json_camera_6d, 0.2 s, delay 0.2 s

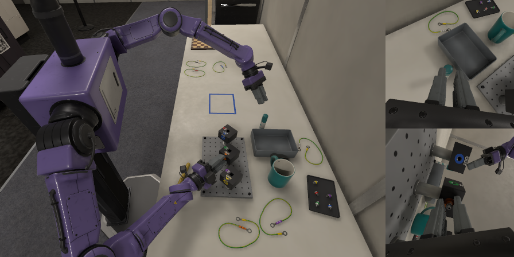R 114 125 798, 75 -50 44, -34 -85 -40, 17. L 316 -129 909, 46 86 23, -74 51 -44, 17. Base. Camera 756, -3 -68 -73
{"right": {"position": [0.114, 0.125, 0.798], "rotation": [-0.572, -0.152, 0.806, -0.336, -0.853, -0.400], "gripper": 0.017}, "left": {"position": [0.316, -0.129, 0.909], "rotation": [0.490, -0.036, -0.871, -0.739, 0.513, -0.437], "gripper": 0.017}, "base": [0.000, 0.000, 0.000]}

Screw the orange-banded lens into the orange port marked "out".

{"right": {"position": [0.114, 0.125, 0.798], "rotation": [-0.572, -0.152, 0.806, -0.337, -0.853, -0.399], "gripper": 0.008}, "left": {"position": [0.316, -0.129, 0.909], "rotation": [0.490, -0.036, -0.871, -0.739, 0.513, -0.437], "gripper": 0.017}, "base": [0.000, 0.000, 0.000]}
